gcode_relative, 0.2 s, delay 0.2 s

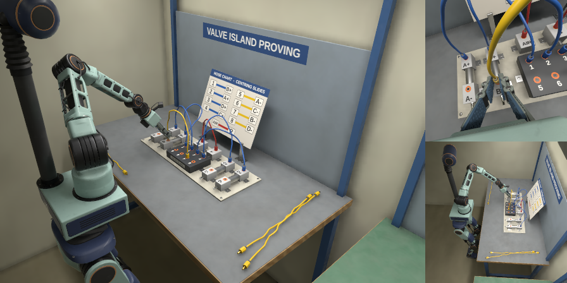R 545 365 90, 60 1 -80, 1 -100 -1, 15. Base. Camera -257 -981 899, 56 67 -48, 77 -63 2

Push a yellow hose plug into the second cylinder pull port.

G91 G1 X-0.2 Y0.2 Z-5.8 A0.0 B0.0 C0.0 S0.0
